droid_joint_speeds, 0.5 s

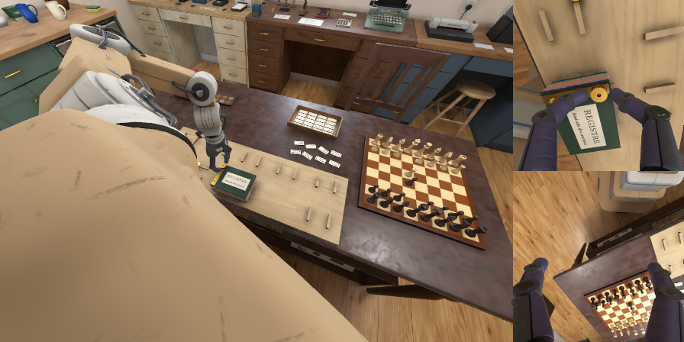R joints 131 37 -104 120 -84 33 81, 325 -247 351, 0 0 -100, 0 100 0, 126, tips 0 -74 146, 0 74 147. L joints 26 86 -54 123 -67 -19 -37, 205 457 78, 1 0 -100, 94 35 1, 27, tips 0 22 146, 0 -21 147. Torso joints 540. Base. Head 52 56. Camera 61 57 637, 34 44 -83, 79 -62 0

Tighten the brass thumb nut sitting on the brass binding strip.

[0.00, 0.00, 0.00, 0.00, 0.00, 0.00, 0.00, 0.00, 0.000, 0.000, 0.000, 0.000, 0.000, 0.000, -0.03, -0.04, 0.07, -0.02, -0.07, 0.00, 2.24, 0.79, 0.000, 0.000, 0.000, 0.000, 0.000, 0.000, 0.000, 0.000, 0.000, 0.000, 0.00, 0.00]
